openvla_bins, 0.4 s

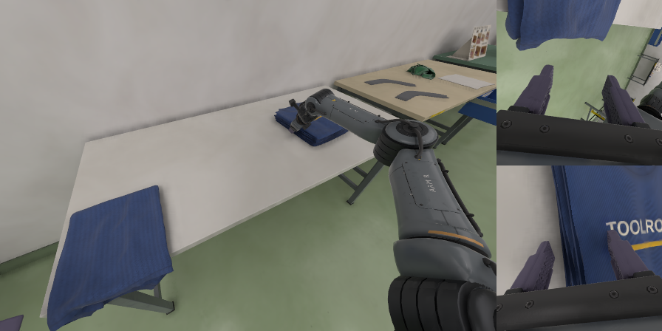R 256 -212 879, 5 1 100, 71 -71 -3, 70. L -428 306 296, 70 16 70, 54 -76 -36, 65. Base. Head -43 46. Camera 1333, 0 -70 -72

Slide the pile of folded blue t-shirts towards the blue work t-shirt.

117 138 118 127 130 129 186 128 128 128 128 128 128 176 128 128 128 128 128
